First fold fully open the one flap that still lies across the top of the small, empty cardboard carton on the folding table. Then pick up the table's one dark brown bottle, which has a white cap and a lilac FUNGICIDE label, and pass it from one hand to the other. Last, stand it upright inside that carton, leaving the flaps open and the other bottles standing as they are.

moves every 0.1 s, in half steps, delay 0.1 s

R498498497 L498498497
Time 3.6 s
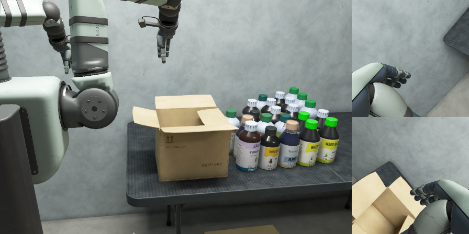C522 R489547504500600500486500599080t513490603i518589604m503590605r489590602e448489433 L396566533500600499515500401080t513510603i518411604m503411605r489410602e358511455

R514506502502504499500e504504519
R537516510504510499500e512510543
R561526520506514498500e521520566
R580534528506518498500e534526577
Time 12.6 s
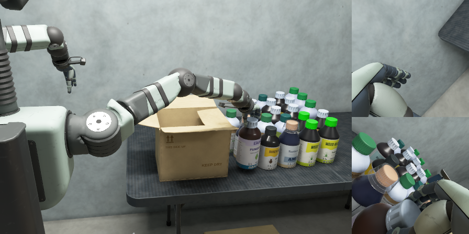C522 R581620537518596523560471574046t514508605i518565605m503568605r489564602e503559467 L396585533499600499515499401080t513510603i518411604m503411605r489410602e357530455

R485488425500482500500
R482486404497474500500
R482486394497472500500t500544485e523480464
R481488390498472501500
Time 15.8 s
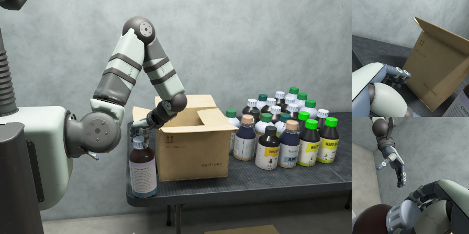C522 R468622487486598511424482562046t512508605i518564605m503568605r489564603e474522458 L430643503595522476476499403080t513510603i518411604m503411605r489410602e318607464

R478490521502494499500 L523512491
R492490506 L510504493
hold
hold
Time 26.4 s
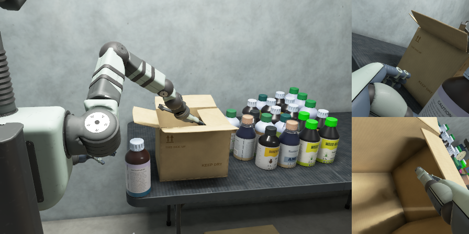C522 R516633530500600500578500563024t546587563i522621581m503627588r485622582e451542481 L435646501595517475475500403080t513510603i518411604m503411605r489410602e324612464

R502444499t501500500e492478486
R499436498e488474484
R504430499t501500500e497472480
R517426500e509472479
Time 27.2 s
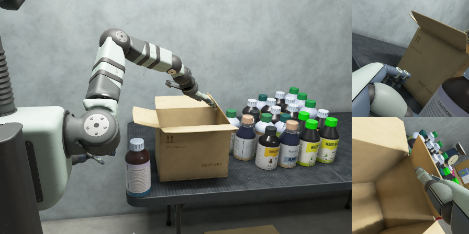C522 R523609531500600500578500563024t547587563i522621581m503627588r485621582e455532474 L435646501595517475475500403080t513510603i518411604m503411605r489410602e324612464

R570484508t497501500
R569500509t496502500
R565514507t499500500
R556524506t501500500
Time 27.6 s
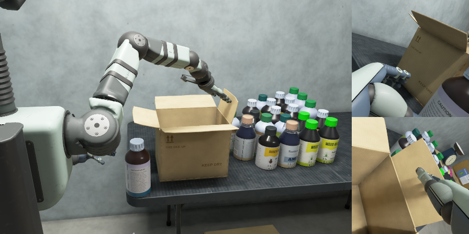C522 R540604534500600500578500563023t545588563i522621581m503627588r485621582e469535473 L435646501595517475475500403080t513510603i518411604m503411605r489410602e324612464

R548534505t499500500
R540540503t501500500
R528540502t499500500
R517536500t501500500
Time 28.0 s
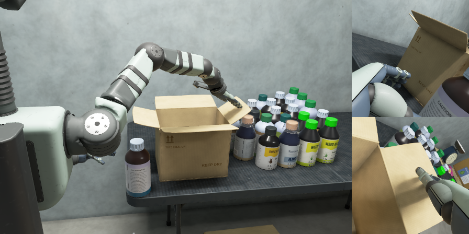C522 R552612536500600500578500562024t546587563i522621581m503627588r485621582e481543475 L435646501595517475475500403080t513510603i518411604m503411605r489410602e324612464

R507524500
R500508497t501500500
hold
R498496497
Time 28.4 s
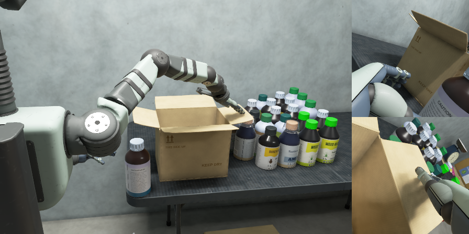C522 R554618536500600500578500562024t547587563i522621581m503627588r485621582e483547476 L435646501595517475475500403080t513510603i518411604m503411605r489410602e323612464

Rt501500500
Lt500501500i500499500
Rt499500500 Lt500506498i500493497m500496498r500498499
Rt498501500 Lt499513493i500487493m500489494r500493496
Rt497501500 Lt500517488i500482488m500484490r500486491
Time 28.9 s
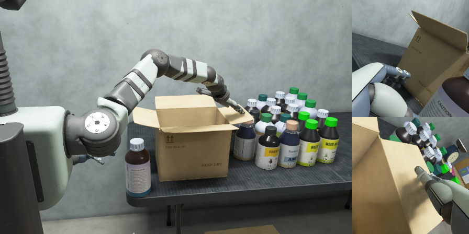C522 R554617536500600500578500562024t548587562i522621581m503627588r485621582e483547476 L435646501595517475475500403080t513512603i518410604m503410605r489410602e324612464

Rt496502500 Lt499515488i500485488m500484488r500484489
Rt499500500 Lt498509492i500489491r500489492
Rt501499500 Lt500504496i500493494m500494495r500492494
Rt504499500 Lt501502498i500497497m500497498r500495496
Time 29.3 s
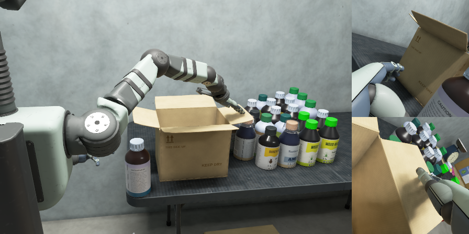C522 R554617536500600500578500562023t545588563i522621581m503627588r485621582e483547476 L435646501595517475475500403080t511529591i518393593m503392593r489394592e324612464

Rt501500500
R495484496 L510500493t501497502i500507504m500504503r500505504
R488458497 L531506488t500496504m500505504r500505504
R475432493500496500500t501500500 L545510484t500496504m500505504r500505504
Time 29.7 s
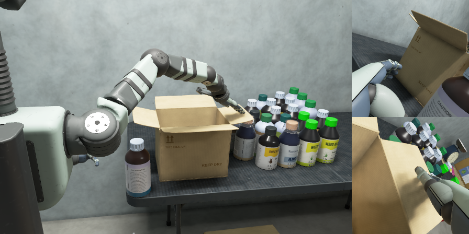C522 R554616536500600500578500562024t548587562i522621581m503627588r485621582e483546476 L436646501595517475475500403080t512531589i518391591m503390592r489390589e324612464

R463416490502492499500 L555510480500498500500t500497503e546526499
R445414486503484500500t499500500 L553510481t500499501m500501500
R427422481504474499500t498501500e447444474 L545508484t500493504i500506503m500503501
R417430478506466498500t497501500e443446472 L539506486t500501499i500500501m500500501
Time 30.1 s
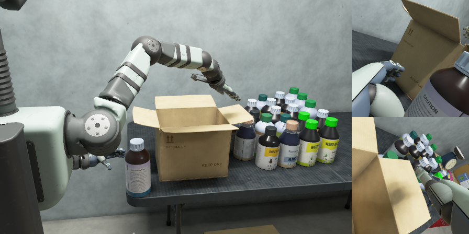C522 R548602535501600501575499566025t549587562i522621581m503627588r485621582e476535471 L446648498595517476476500403080t513526594i518396594m503395595r489395593e333617465

R414436476506464498500t496502500 L538506487t500497502i500502501m500501501
R414436476506464501500t499500500 L538506487t500502499i500497499m500499500
R415436478506464501500t501500500 L539506486
R415436478506464498500 L536506488t500502499i500498499
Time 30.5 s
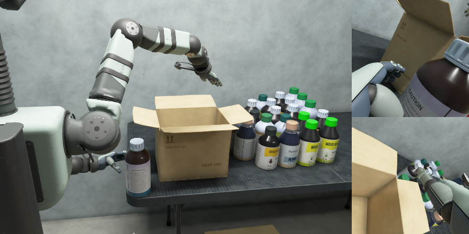C522 R528586530501600506553495584023t545588562i522621581m503628588r485621582e464523463 L457650495596517476476500403080t512524595i518398596m503396596r489395593e342619464

R415436478506464498500 L530506490
R415434478506464501500 L520502493t500497502i500505504m500503503r500504503
R415434478506464501500 Lt500495503i500506504m500505503r500505504
R415436478506464498500e472480458 Li500507504m500505503r500505504
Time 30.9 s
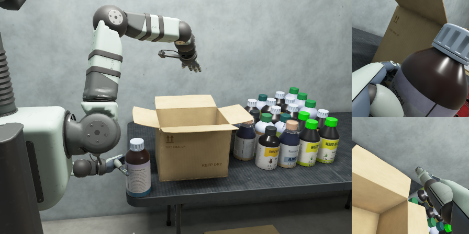C522 R510572526500599510528490595024t546588562i522621581m503628588r485621582e455514452 L464652493596517476476500403080t512525595i518397596m503396596r489396593e348621463

R414436476506464498500e468490476 Lt500497502i500508504m500506503r500506504
R415436478506464501500e469496488 Lm500505503r500506504
R415436478506464501500e479494481 Lt500499501i500504503m500504503r500506503
R417438478504464499500e490488465 Lt500498501i500498499m500504503r500506503
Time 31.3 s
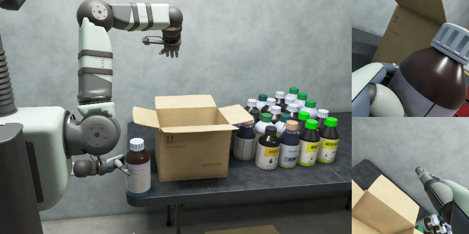C522 R494560522498599514504486599024t546588562i522621581m503628588r485621582e448511445 L464652493596517476476500403080t512520598i518405600m503402600r489402598e349621463

R418436476506464498500e500486456 Lt500497502m500504503r500506502
R421438476507466500500 Lt500496502m500505503r500505502
R425442478506470501500 Lt500496503m500505502r500500501
R438454483503474500500 Lt500496502m500501500r500499500
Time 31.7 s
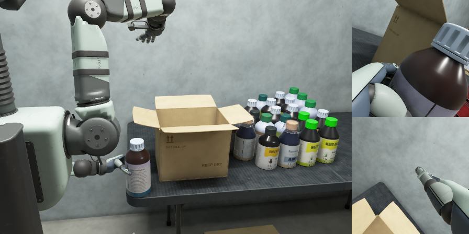C522 R473544517494598518474481595024t546588562i522621581m503628588r485621582e446509436 L464652494596518476476500403080t512517600i518404600m503407604r489408601e349621463

R455468489503482500500 Lt500494503
R474480492503490500500e501500504 Lt500493502
Lt500494502
R496498498 Lt501491503i500504502m500505501r500503501
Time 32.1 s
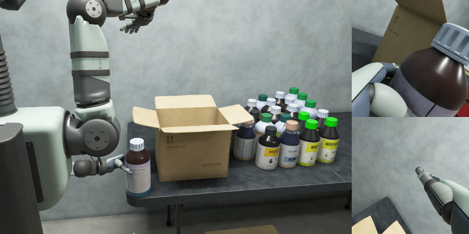C522 R463537515492598519461479590024t546588562i522621581m503628588r485621582e447508433 L464652493596518476476500403080t512512603i518403600m503406604r489407601e349621463

Lt501475504i500513504m500511502r500506502
Lt501459501i499522505m500517502r500508502
Lt502455499i499522504m500518501r500509502
Lm500518501r501509502
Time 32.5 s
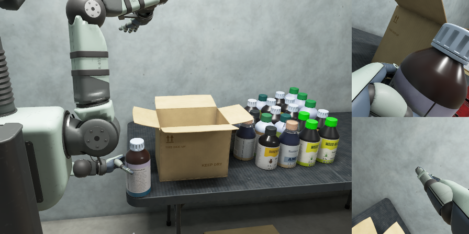C522 R463537515492598519461479590024t546588562i522621581m503628588r485621582e447508433 L463652493596517476476500403080t513508604i518407601m503407604r489408602e348621463

hold
Lt501456499i500520504
Rt503498501i500499502
Rt516484510i499492509m500499501r500498502
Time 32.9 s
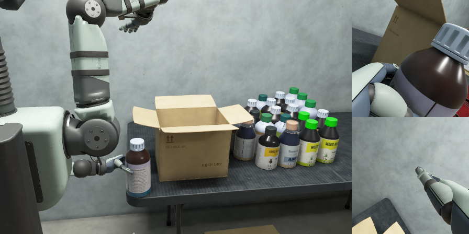C522 R463537515492598519461479590024t546588562i522621581m503628588r485621582e447508433 L464652493596518476476501403080t513508604i517408601m503408604r489409602e348621463

Rt518460525i497482516m500488510r502491508
Rt500436537i496475518m500474515r503484513
Rt464423534i496477514m500467513r503478515
Rt451438519m500474506r502482510
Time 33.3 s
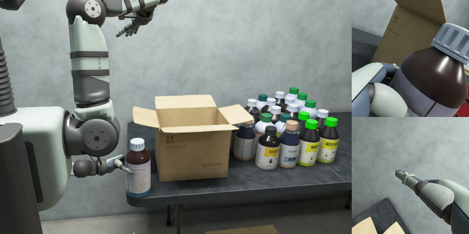C522 R463537515492598519461479590043t564554585i520604597m503616599r487613590e447508433 L464652493595517476476500403080t513508604i517408601m503408604r489409602e349621463

Rt464463505r502485507
Rt483481497r501491504 Lt499456499m501517502r500508502
Rt491492497
L499490498
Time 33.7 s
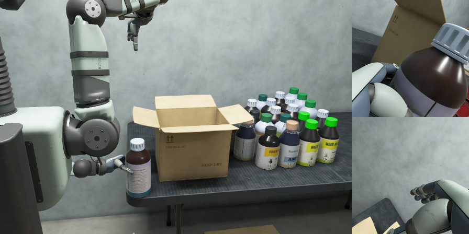C522 R463537515492598519461479590080t519493605i517590604m503590605r489593601e447508433 L464652493595517476475500403080t513508604i517408601m503408604r489409602e349621463

Rr500499500 L497474490
Rt499499500 L499452478499500498500
L501430464
L503412463t508457499m502519501r502511503e482470516
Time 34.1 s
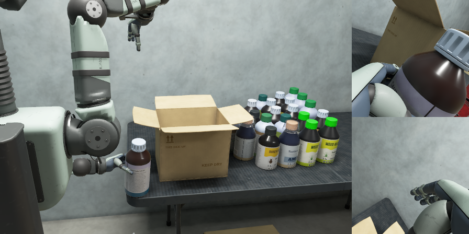C522 R463537515491598519461479590080t513489603i517590604m503590605r489590602e447508433 L464648491595518476476499403080t506507603i517408601m502407604r488407601e347619465

L502394479t510458500e485460521
L498384497
L497388500t510457500i500519504
L497392500
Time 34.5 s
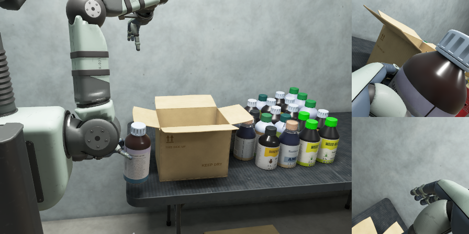C522 R463537514492598519461479590080t513489603i517590604m503590605r489590602e446508433 L464628487595517476476499403080t507508603i517408602m502407604r488408601e343610469

L497392500
L498390497e496444515
L498390497
L496388498
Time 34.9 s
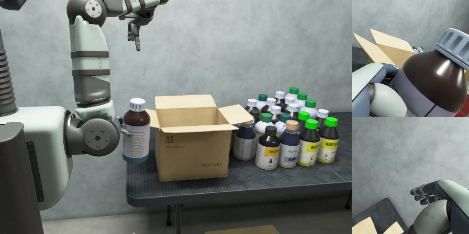C522 R463537515492598519461479590080t513489603i517590604m503590605r489590602e446508433 L464606487595518476475499403080t509508604i516408602m502408604r488408602e341597474

L496388501t508457500r501510502
L495398516502498496500
L493410542501494494500
L488436568500490493500e502482503
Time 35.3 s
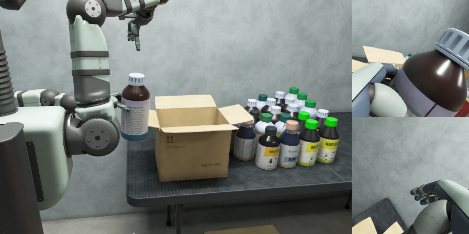C522 R463537515492598519461479590080t513489603i517590604m503590605r489590602e446508433 L464584488596517476476500403080t511508604i516408602m502408604r488409602e342582475

L486466587499488491500
L486490592499488491500
L487494584500488490500
L490494564500490493500
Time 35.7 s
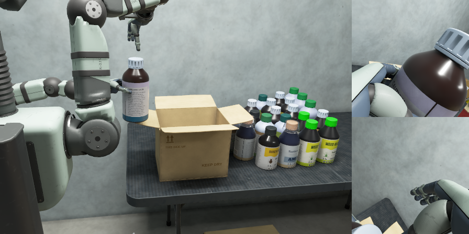C522 R463537515492598519461479590080t513489603i517590604m503590605r489590602e447508433 L463576504598513483483499402080t511508604i516408602m502408604r488409601e342580476

L493494542499494496500
L494492522500496497500
hold
hold
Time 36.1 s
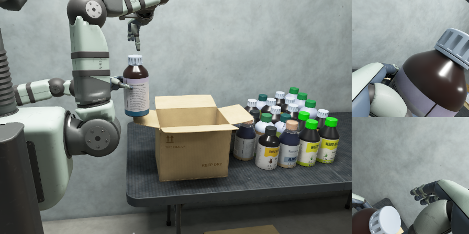C522 R463537515492598519461479590080t513489603i517590604m503590605r489590602e447508433 L461576518599509489489499401080t511508604i516408602m502408604r488409601e344581476

hold
hold
hold
L498492494
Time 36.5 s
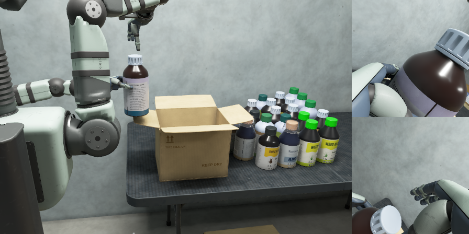C522 R463537515492598519461479590080t513489603i517590604m503590605r489590602e446508433 L461576519599509489489499401080t511508604i516408602m502408604r488409601e344581476

hold
hold
hold
R494514502t500506501i500498500m500497500r500498500
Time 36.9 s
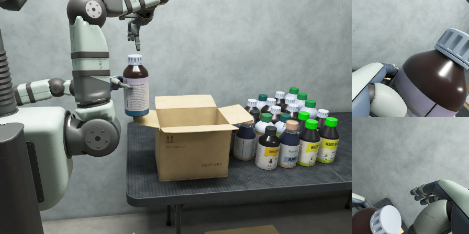C522 R463537515492598519461479590080t513489603i517590604m503590605r489590602e447508433 L461576518599509489489499401080t511508604i516408602m502408604r488409601e344581476

R493532510i500495501m500494500r500495500e496500508
R491536511i500495501r500495500 Li500518504m502519502
R490534507t500506501i500495501m500498500r500496500
R491534504t499500500i500498500m500499500
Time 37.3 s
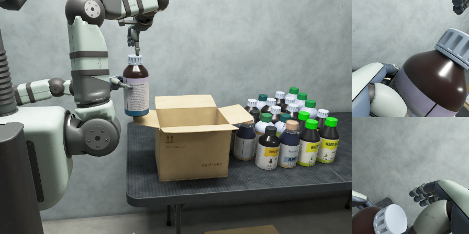C522 R462543517491598519461479590078t513495604i517585605m503585605r490586602e445508434 L461576518599509489489499401080t511508604i516408602m502408604r488409601e344581476

R492532503
R496528501t500498500
R497522500
R496512498
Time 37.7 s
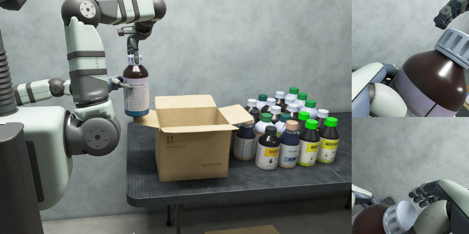C522 R461550519492598519461479590076t512495604i517583605m503584605r490584602e442509436 L461576518599509489489499401080t511508604i516408602m501408604r488409601e344581476

hold
hold
Rt500502500i500497500m500497500r500498500
Rt500505500i500493500m500494500r500495500
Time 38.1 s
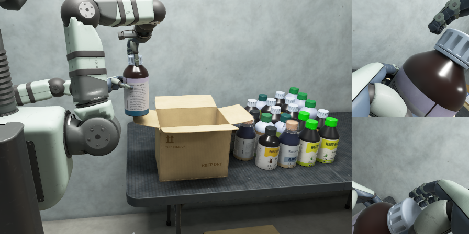C522 R461552519492598519461479590076t513495605i517583605m503584605r490584602e441509437 L461576518599509489489499401080t511508604i516408602m501408604r488409601e344581476

Rr500495500
Rt500504500i500494501m500494501r500495500
Rt500504500i500493501m500495501r500495500
Rt500504500m500495500r500495500
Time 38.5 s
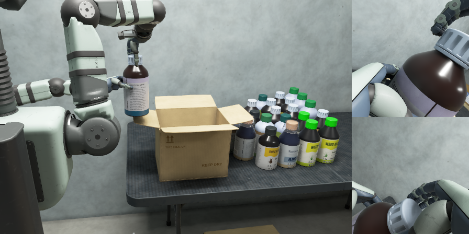C522 R461552519492598519461479590065t513500605i517577605m503579605r490579602e441509437 L461576518599509489489499401080t511508604i516408602m501408604r488409601e344581476

Rt500504500m500495500r500495500 Lt507458500i501517504r501510503
Rt500504500i500498500m500495500r500495500
Rt500504500i500497500m500495500r500495500
Rt500504500m500498500r500495500 Lr502512503
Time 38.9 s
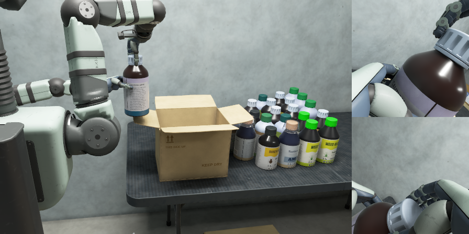C522 R461552519492598519461479590055t513504605i517571606m503573605r490573602e441509437 L461576518599509489489499401080t511508604i516408602m501408604r487409602e344581476

Rt500504500i501497500m500501500r500495500
Rt500499500i501496500r500495500
Rt500501500i500500499m500499500
Rt501517498i499491498m500494499r500498500
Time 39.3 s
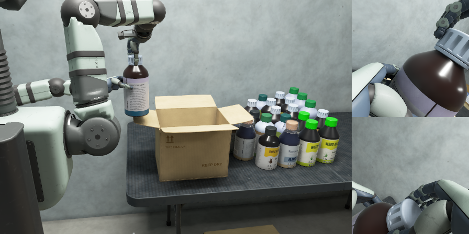C522 R461552519492598519461479590050t513507605i518568606m503572606r490567602e441509437 L461576518599509489489500401080t511508604i516408602m501408605r487409602e344581476

Rt502535493i499483497m500489498r500496500
Rt504544486i499476495m500486497r500494499
Rt503542486i500477494
Rt503543484i500474493m501484496r501493499
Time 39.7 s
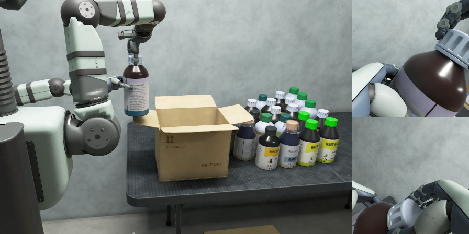C522 R461552519492598519461480590046t513510605i517567605m503570605r489566602e441509437 L461576519599509489489500401080t510508604i516408602m501408605r488409602e344581476

hold
hold
hold
hold
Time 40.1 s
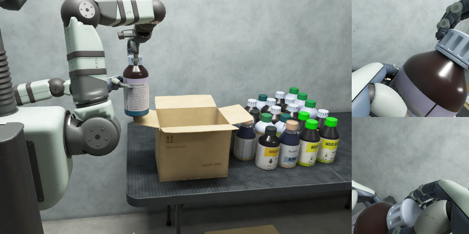C522 R461552519492598518461480590045t514510605i519566605m504569605r490566602e441509437 L461576519599509489489500401080t510508604i516408602m501408605r488409602e344581476

hold
R496496495
R495496494
hold
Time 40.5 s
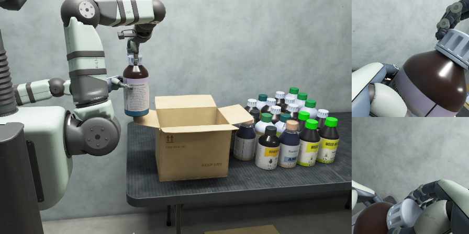C522 R461552519492598518461480590045t514510605i519566605m504569605r490566602e441509437 L461576519599509489489500401080t510508604i516408602m501408605r488409602e344581476

hold
L496492495499500498500
hold
L498496497t504479503i500508502m501510501r501506502
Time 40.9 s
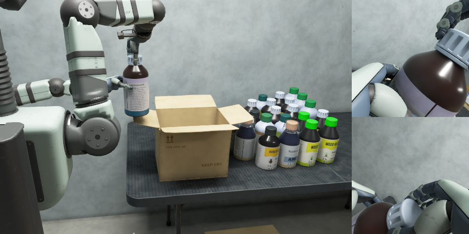C522 R461552519492598518461480590045t514510605i519566605m504569605r490566602e441509436 L461576518599509489489500401080t510508604i516408602m502408605r488409602e344581476

Lt501500500i500500501m500501500r500501500
Lt500501500i500499500m500499500r500499500
Li500499499r500499499
Lt502499500m500499499
